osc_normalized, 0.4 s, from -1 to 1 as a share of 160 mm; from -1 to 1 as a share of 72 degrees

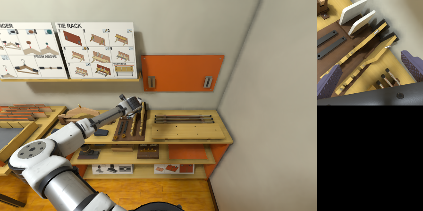R 873 157 196, 68 14 -72, 70 -45 56, 110. Base. Head 0 39. Camera 256 0 731, 78 0 -63, 0 -100 0

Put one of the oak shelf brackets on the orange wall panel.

[0.120, -0.065, -0.210, 0.318, -0.045, -0.344, -1.00, 0.000, 0.000, 0.000, 0.000, 0.000]
